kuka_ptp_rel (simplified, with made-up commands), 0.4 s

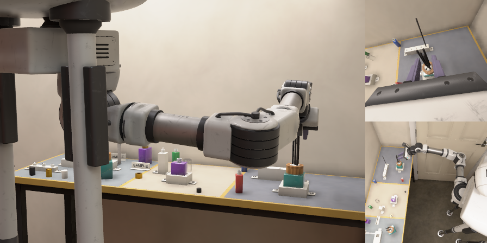R joints 77 84 -81 101 -91 47 -3, 856 -154 180, 72 35 -60, 44 -90 -1, 28. Torso joints 643. Base. Camera -406 -859 422, 73 67 -14, 68 -74 0

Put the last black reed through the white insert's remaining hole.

PTP_REL {A1 1.36, A2 2.95, A3 2.00, A4 1.87, A5 0.52, A6 1.70, A7 4.11}
